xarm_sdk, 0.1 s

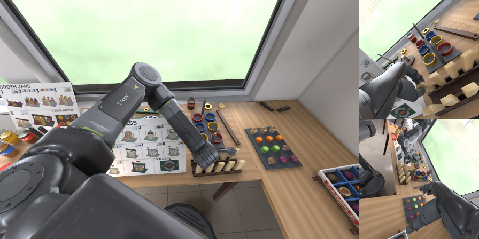R 448 -400 385, 0 0 -100, 17 99 0, 96, tips 15 -12 123, 21 106 124, 4 106 125, -13 107 122, -28 104 102. L 363 91 109, 0 0 -100, -85 -53 0, 9, tips 15 -32 124, 24 -56 126, 6 -57 125, -10 -40 66, -21 -39 59. Base. Head 27 48. Camera 63 34 684, 59 31 -75, 46 -89 0
right.set_servo_cartesian([447.8, -400.4, 384.6, 180.0, 0.0, 170.2])
right.set_gripper_position(850)
right.move_thumb(15.0, -12.0, 123.1)
right.move_index(21.1, 105.6, 124.2)
right.move_middle(4.0, 106.3, 125.3)
right.move_ring(-12.5, 106.7, 121.6)
right.move_little(-28.1, 104.4, 102.2)
left.set_servo_cartesian([363.5, 90.6, 108.9, -180.0, 0.1, -58.1])
left.set_gripper_position(81)
left.move_thumb(15.2, -32.2, 124.5)
left.move_index(24.1, -55.7, 125.9)
left.move_middle(6.1, -56.9, 125.2)
left.move_ring(-9.7, -40.4, 65.7)
left.move_little(-21.4, -39.5, 59.4)
base.move(0.0, 0.0, 0.0)
head.move(27.2, 48.1)

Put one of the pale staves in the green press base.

right.set_servo_cartesian([447.8, -400.5, 384.5, 180.0, 0.0, 170.2])
left.set_servo_cartesian([363.4, 90.7, 108.8, -180.0, 0.1, -58.1])
left.set_gripper_position(0)
left.move_thumb(16.2, -49.2, 119.5)
left.move_index(22.1, -47.7, 122.9)
left.move_middle(6.1, -50.9, 122.2)
left.move_ring(-9.7, -40.4, 63.0)
left.move_little(-20.6, -39.5, 56.7)
base.move(0.1, -0.2, 0.0)
